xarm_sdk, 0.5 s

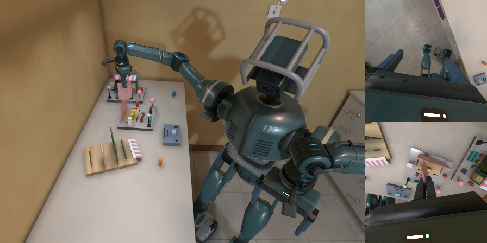R 171 -722 1019, -1 0 -100, -27 -96 1, 4. L 359 211 1110, 0 0 -100, 0 -100 0, 110. Base. Camera 777 227 1624, -61 -51 -60, -68 72 7
right.set_servo_cartesian([170.9, -722.3, 1019.4, 179.7, 0.3, -15.5])
right.set_gripper_position(32)
left.set_servo_cartesian([359.4, 211.1, 1110.0, 180.0, 0.0, 0.1])
left.set_gripper_position(850)
base.move(0.0, 0.0, 0.0)

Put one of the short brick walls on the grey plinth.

right.set_servo_cartesian([105.2, -760.8, 1008.1, 179.4, 0.3, -37.2])
right.set_gripper_position(2)
left.set_servo_cartesian([359.5, 211.2, 1109.9, 180.0, 0.0, 0.1])
base.move(-0.1, -0.1, 0.0)
